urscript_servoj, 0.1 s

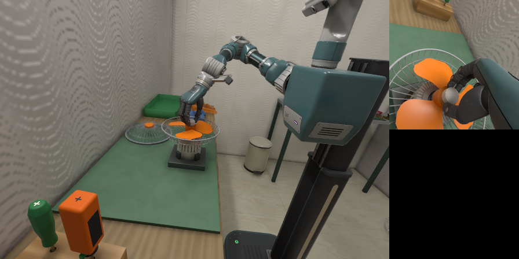R joints 122 51 -122 128 -100 41 -142, 452 -53 194, 0 1 -100, 71 70 0, 25, tips 15 26 124, 24 67 125, 6 67 125, -10 40 66, -22 39 60. Torso joints 684. Base. Camera 420 621 464, 2 -91 -42, -99 -6 8
servoj([2.1282, 0.8856, -2.1240, 2.2286, -1.7515, 0.7210, -2.4827])
rq_move(187)
set_thumb([0.015, 0.026, 0.124])
set_index([0.024, 0.067, 0.125])
set_middle([0.006, 0.067, 0.125])
set_ring([-0.010, 0.040, 0.066])
set_little([-0.022, 0.039, 0.060])
set_torso([0.684])
set_base([0.000, 0.000, 0.0000])

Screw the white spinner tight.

servoj([2.0795, 0.8458, -2.0413, 2.2882, -1.9607, 0.9367, -2.0196])
rq_move(236)
set_thumb([0.017, 0.047, 0.117])
set_index([0.023, 0.057, 0.122])
set_middle([0.006, 0.057, 0.121])
set_ring([-0.010, 0.040, 0.063])
set_little([-0.021, 0.039, 0.057])
set_torso([0.683])
